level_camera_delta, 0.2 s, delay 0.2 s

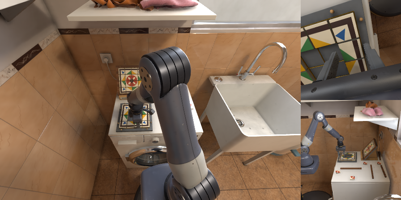R -73 664 406, 0 100 0, 5 0 -100, 53. Base. Camera 711, 0 75 66, 100 0 0

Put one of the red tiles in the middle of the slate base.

R599490501500423500503 B500500500
